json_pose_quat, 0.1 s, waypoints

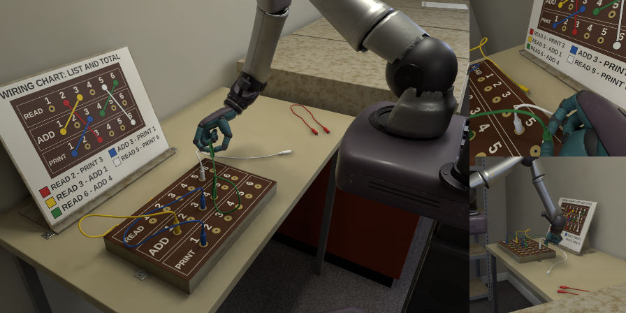R 511 17 82, -31 50 -81, 85 52 -1, 1, tips 17 36 106, 19 58 107, 6 45 63, -10 43 56, -22 42 50. Base. Camera 4 734 612, 44 -73 -52, -85 -52 0
{"arm": {"position": [0.511, 0.017, 0.082], "rotation": [0.272, -0.468, -0.828, -0.147], "gripper": 0.001, "thumb": [0.017, 0.036, 0.106], "index": [0.019, 0.058, 0.107], "middle": [0.006, 0.045, 0.063], "ring": [-0.010, 0.043, 0.056], "little": [-0.022, 0.042, 0.050]}, "base": [0.000, 0.000, 0.000]}

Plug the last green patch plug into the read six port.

{"arm": {"position": [0.510, 0.017, 0.076], "rotation": [0.314, -0.475, -0.802, -0.182], "thumb": [0.018, 0.040, 0.104], "index": [0.020, 0.054, 0.106], "middle": [0.007, 0.045, 0.063]}}
